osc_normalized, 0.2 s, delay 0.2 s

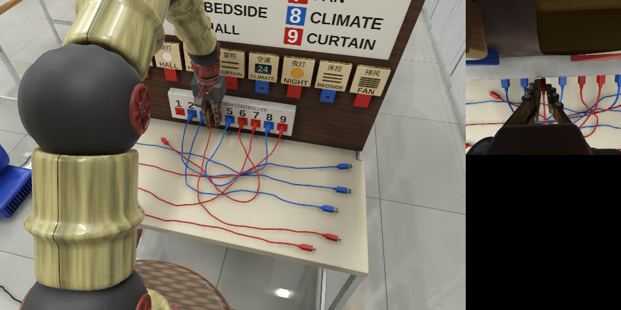R 729 28 101, 12 -1 -99, -7 -100 0, 12. Camera -42 -175 820, 66 12 -74, 17 -99 -1

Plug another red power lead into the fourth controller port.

[0.033, 0.001, 0.003, -0.006, -0.018, -0.003, 1.00]
